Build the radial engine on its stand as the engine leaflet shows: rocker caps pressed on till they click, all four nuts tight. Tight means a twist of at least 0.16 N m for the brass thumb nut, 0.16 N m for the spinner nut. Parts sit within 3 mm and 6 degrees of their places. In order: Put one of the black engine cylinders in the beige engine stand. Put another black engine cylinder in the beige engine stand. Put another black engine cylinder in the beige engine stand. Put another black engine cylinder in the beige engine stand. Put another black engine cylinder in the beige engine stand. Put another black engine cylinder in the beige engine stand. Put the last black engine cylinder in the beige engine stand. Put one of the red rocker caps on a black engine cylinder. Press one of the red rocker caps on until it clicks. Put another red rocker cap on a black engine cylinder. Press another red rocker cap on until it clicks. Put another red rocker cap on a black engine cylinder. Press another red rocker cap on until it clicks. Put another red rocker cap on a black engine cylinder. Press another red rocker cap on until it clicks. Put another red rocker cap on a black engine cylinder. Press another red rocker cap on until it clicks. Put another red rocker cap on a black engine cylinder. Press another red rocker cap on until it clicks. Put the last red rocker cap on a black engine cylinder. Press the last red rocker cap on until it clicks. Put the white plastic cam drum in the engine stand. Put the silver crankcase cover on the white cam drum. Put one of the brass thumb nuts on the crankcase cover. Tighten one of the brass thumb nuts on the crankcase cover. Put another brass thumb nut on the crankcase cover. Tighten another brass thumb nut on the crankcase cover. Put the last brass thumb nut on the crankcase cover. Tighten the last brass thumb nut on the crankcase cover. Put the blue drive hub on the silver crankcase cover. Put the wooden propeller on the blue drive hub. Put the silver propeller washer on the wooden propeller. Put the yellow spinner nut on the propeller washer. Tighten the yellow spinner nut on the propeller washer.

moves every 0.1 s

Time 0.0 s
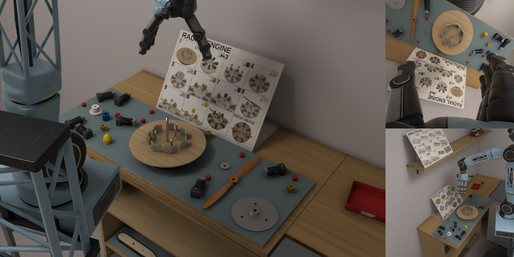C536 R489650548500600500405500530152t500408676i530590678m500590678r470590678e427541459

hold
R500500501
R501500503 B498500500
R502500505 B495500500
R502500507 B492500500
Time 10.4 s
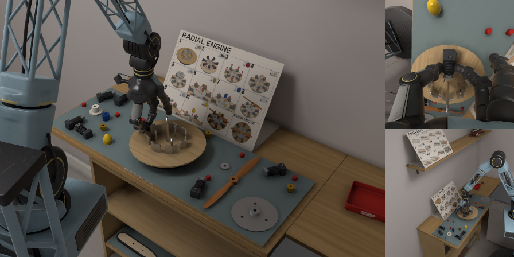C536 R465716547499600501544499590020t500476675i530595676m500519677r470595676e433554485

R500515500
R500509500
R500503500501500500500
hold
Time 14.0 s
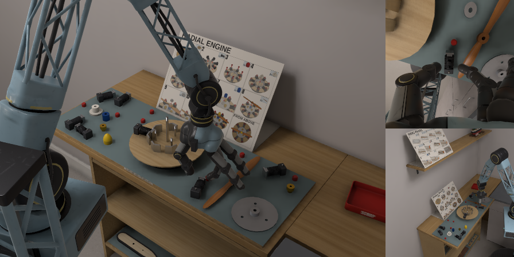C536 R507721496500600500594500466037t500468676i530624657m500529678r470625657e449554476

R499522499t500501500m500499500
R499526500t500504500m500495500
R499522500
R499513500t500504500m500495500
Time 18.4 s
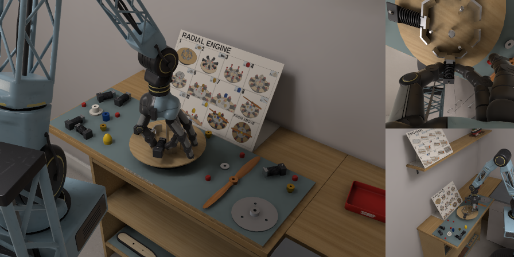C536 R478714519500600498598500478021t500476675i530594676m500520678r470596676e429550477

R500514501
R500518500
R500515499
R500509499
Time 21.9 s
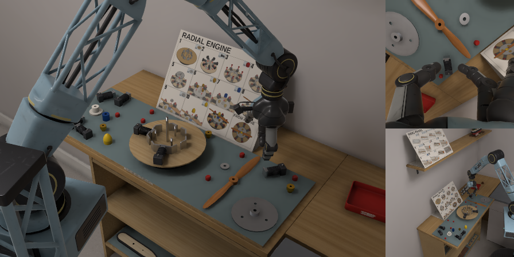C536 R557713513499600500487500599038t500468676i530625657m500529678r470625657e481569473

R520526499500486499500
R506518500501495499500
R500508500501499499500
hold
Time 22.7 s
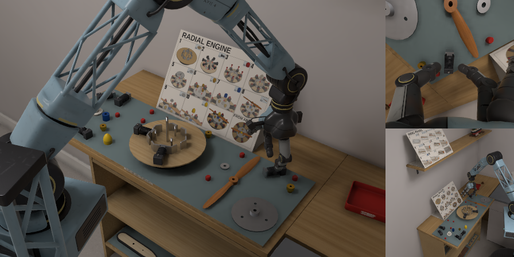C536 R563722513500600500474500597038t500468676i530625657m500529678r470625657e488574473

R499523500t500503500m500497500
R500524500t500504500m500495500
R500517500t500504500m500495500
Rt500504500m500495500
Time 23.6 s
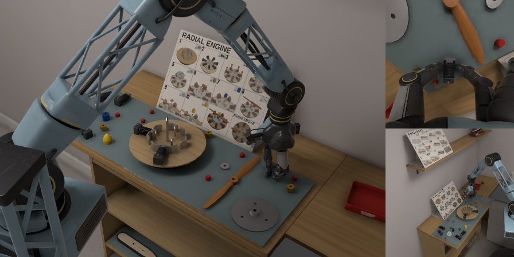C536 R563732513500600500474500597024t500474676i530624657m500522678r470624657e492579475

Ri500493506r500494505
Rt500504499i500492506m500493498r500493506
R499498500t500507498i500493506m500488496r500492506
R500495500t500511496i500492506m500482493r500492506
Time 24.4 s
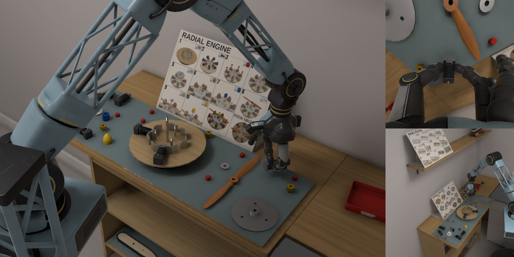C536 R562724513500600500474500597021t500476675i530606671m500520678r470606671e489576474

R500485500i500492505r500493504
Ri500492504r500494503
R500499500
Ri500496502r500496502
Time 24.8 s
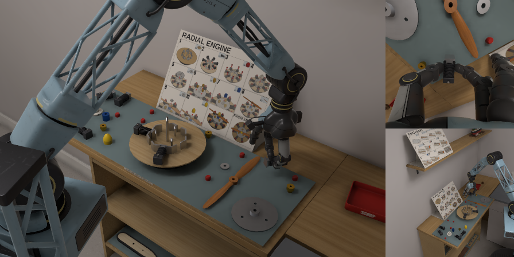C536 R563721513500600500474500597021t500476675i530597675m500520678r470599674e488574473

Ri500497501r500496502
R500491500
R500475500
R492460503500501500500
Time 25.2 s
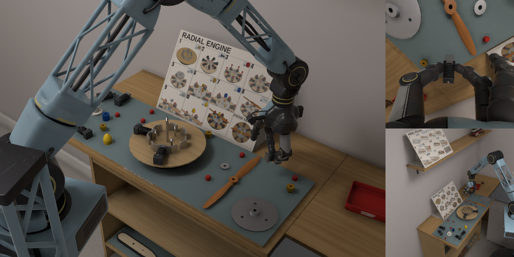C536 R562714513500600500474500597021t500476675i530594676m500520678r470596676e486572472

R479452509500502500500
R464462516500504500500
R450482522499506500500
R442501525499507501500
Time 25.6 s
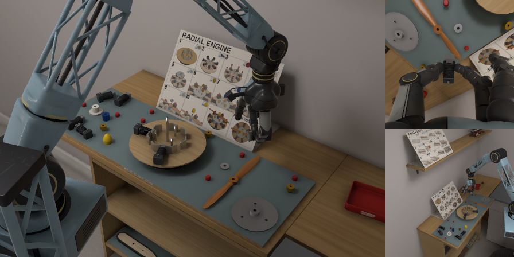C536 R546702520501600500481500598021t500476675i530594676m500520678r470596676e471562470

R440509527500507501500
R440510527500507500500
R439511526500507500500
R441511526500507501500
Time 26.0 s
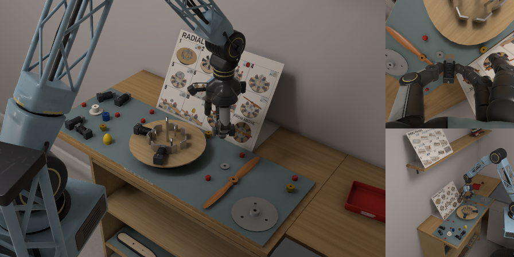C536 R520707531501600500492500600021t500476675i530594676m500520678r470596676e459558475

R445511524500506501500
R454509520500505501500
R465508515500504501500
R480506509
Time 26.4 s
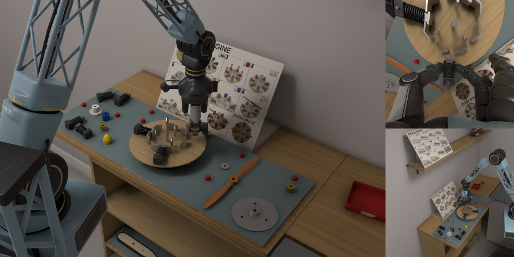C536 R502711539500600500499500600021t500476675i530594676m500520678r470596676e452557479

R492503503
hold
hold
hold
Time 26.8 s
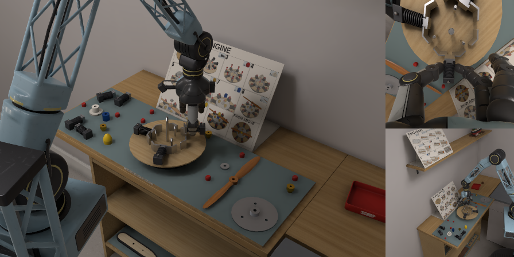C536 R501711539500600500499500600021t500476675i530594676m500520678r470596676e451557480

R500502500501500499500
R499504499502500498500
R499504499
R500504499
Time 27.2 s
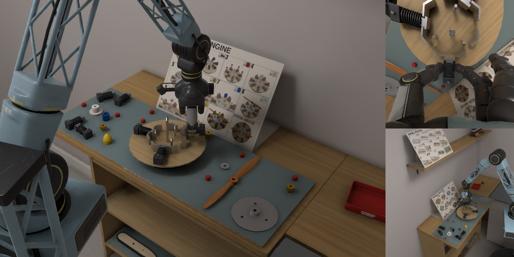C536 R501713539501600502499498600021t500476675i530594676m500520678r470596676e451557480

R500506500
R500508500
R500513500
R500517500
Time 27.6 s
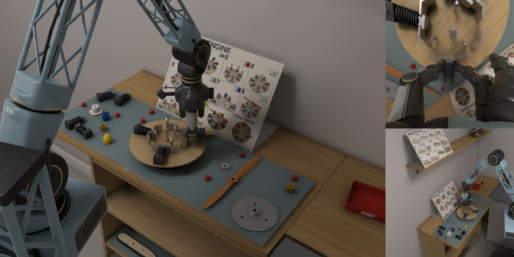C536 R501717539501600501499499600021t500476675i530594676m500520678r470596676e453558482

R500515500
R500509500
hold
R500501500
hold
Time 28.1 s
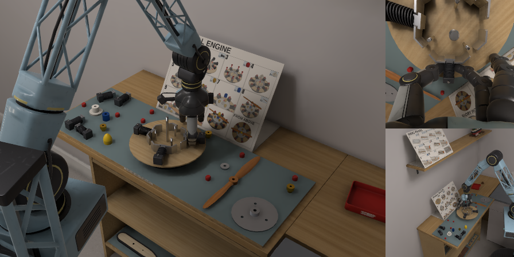C536 R501721539501600501499499600021t500476675i530594676m500520678r470595676e455560484

hold
R500500500t500510497m500485495r500499500
Rt500503499m500495498
R500499500t500499500m500501500r500501500
Rr500501500
Rt500499500
Rt500499500m500500499
R500499500t500497500m500502500
R500496500t500493500i500510495m500508500r500509495
R500486500i500517491r500516491
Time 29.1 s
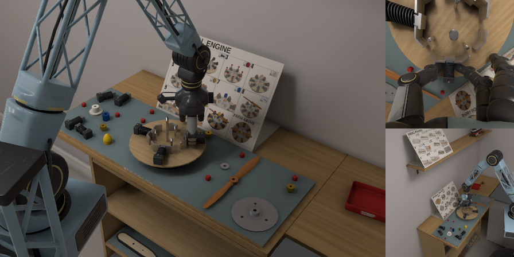C536 R501720539501600502499498600030t500471676i530596675m500524678r470598675e454560484

R500473500t500496500i500517491m500505500r500517490
R500458499t500499500i500516489r500516489
R497448500499498500500i500514489r500512491
R487445503499491501500i500511491r500510492
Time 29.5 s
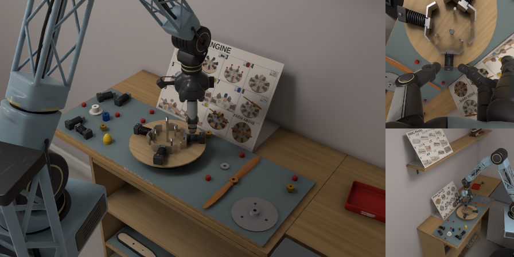C536 R501704539502600502498498600038t500468676i530617663m500529678r470618663e447553475

R474450507499481501500r500506495
R458471511499469501500r500503497
R445494515498460501500i500502499
R439510517498456500500r500501499
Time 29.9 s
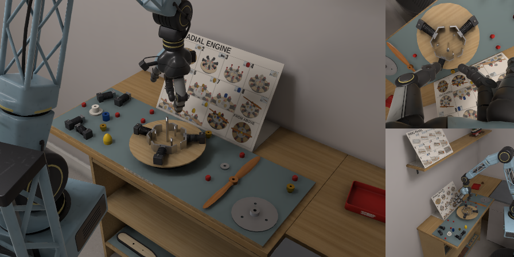C536 R485691543501600501458499591038t500468676i530624657m500529678r470622659e438548466

R438515517499455500500r500504497
R438516515499456501500
R439517515499456501500r500502498
R440517516500456501500
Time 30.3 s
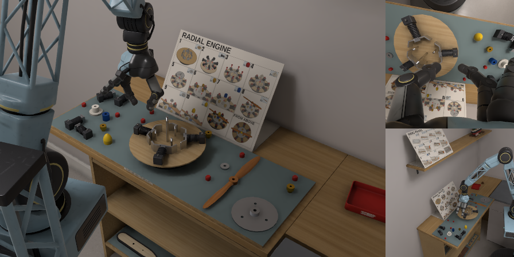C536 R459698549501600499411501546038t500468676i530625657m500529678r470625657e435549470

R439516516500456501500
R439516516500457501500
R439517516500457501500e495507521
R440517515501457501500e495508523
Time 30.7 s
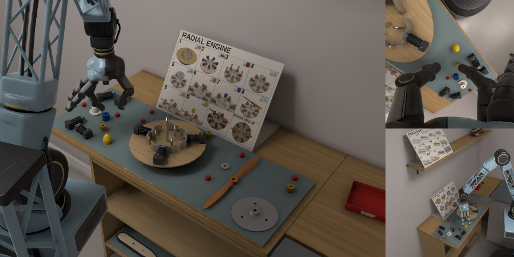C536 R433705556501600499402501483038t500468676i530625657m500529678r470625657e433551477

R441518515501458501500e497511526
R448524513500462501500e499515530
R457529511500469501500
R473529507501481501500
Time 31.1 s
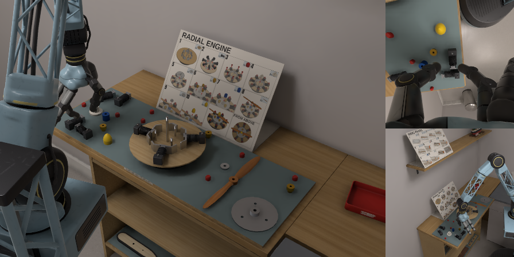C536 R411715561501600499426500433038t500468676i530625657m500529678r470625657e432557490

R488524503501492501500
R498514500
hold
R500500500500500500500
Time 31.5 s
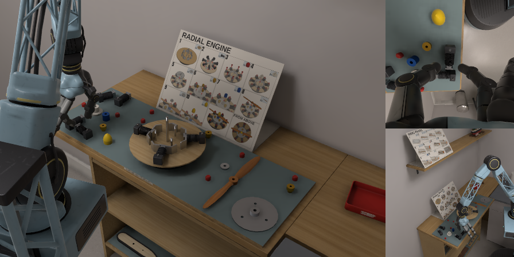C536 R408721562500600500431500428038t500468676i530625657m500529678r470625657e432560496

hold
hold
R501511500
R502521499t500501500m500498500
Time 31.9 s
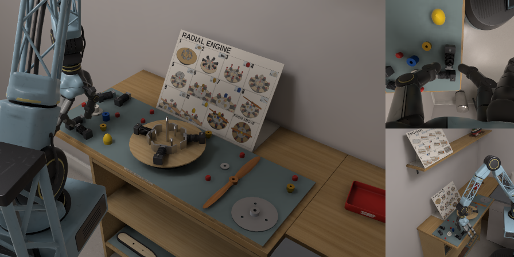C536 R408723562500600500431500427038t500468676i530625657m500529678r470625657e432561497

R501526500t500504500m500495500
R501522500
R500513499t500504500m500495500
Rt500504500m500495500
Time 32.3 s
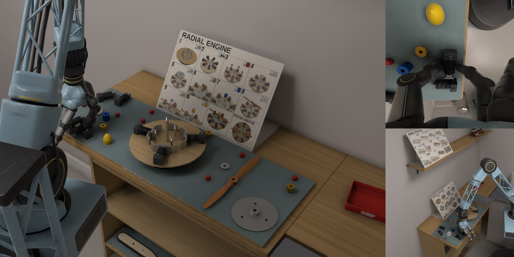C536 R408732562500600499431499428030t500471676i530625657m500525678r470625657e432566504

Rt500504500m500495500
Rt500504500m500495500
Rt500500501m500499499
Rt500502499i500498502m500494498r500497503
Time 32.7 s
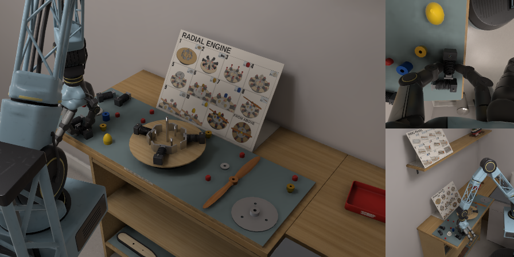C536 R408732562500600500431500428025t500474676i530625657m500522679r470625657e432566504

Rt500503499i500495505r500493506
Rt500504498i500493506m500493498r500493506
R500499500t500506498i500493506m500492497r500494505
R500496500t500510497i500493505m500486495r500493505
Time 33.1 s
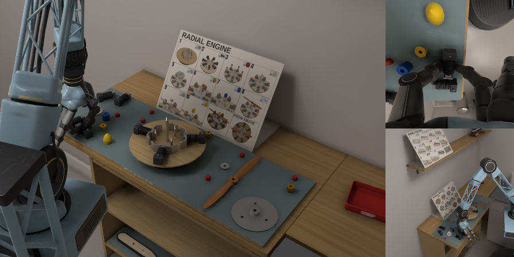C536 R408732562500600500431500428023t500474676i530619662m500520678r470618663e432566504

R500492500t500513495i500493505m500480492r500492506
R500485500i500493505r500492506
R500480500t500513496i500492505r500492505
R500479500i500492505
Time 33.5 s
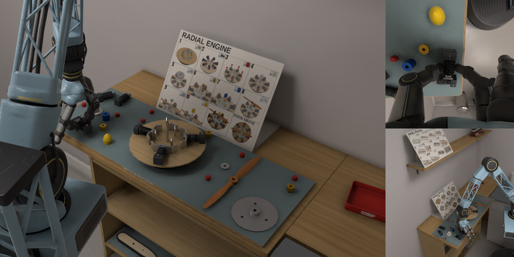C536 R408726562500600500431500428021t500475675i530610669m500520678r470609670e432563499

R500482500i500493504r500496502
R500489500i500493504r500495503
Ri500494503r500494503
hold
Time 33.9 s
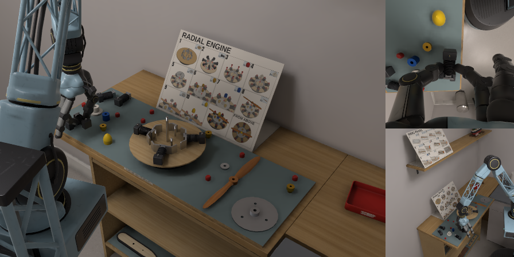C536 R408721562500600500431500427021t500475675i530601674m500520678r470602673e432560496

Ri500496502r500496502
R501499500500502500500i500496501r500496502
R507492499500510500500
R514485499500521500500i500497501
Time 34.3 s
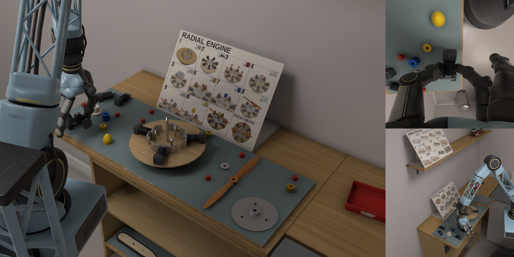C536 R409720562500600500427500432021t500475675i530595676m500520678r470597676e432560495

R522484498500533500500
R528488498500541500500
R530493497500545500500
R531494497500546500500
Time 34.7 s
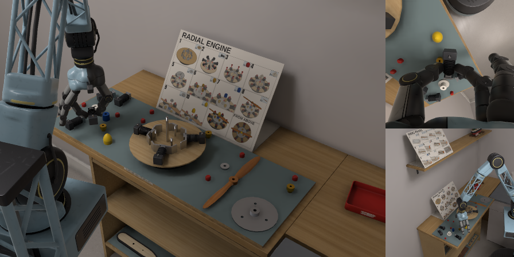C536 R420715561500600500402500481021t500475675i530594676m500520678r470596676e431556489

R531495497500546499500
R531495498500546499500
R531495498500547500500
R531495497500547500500
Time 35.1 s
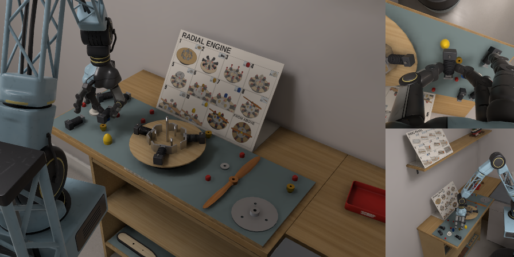C536 R433713560500600500412500548021t500475675i530594676m500520678r470596676e429555486

R531496497500546499500
R530496497500546499500
R530496497500546500500
R531496497500547500500e495500503
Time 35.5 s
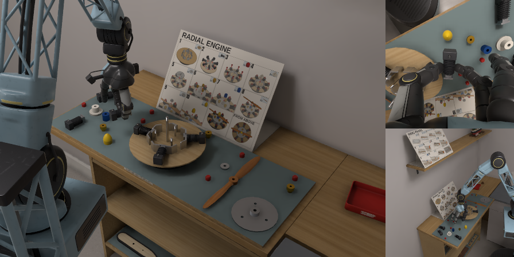C536 R446711559500600500463500593021t500475675i530594676m500520678r470596676e428554486

R531496497500547500500e494501504
R530495498500546499500
R531495498500546499500
R531496497500546500500
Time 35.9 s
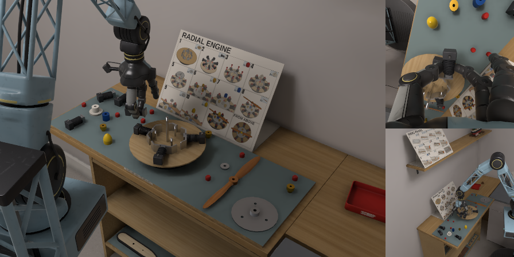C536 R459709558500600500531500595021t500475675i530594676m500520678r470596676e426555488

R530497497500546500500
R531498497500546499500
R529500498500544499500
R526503498500540500500
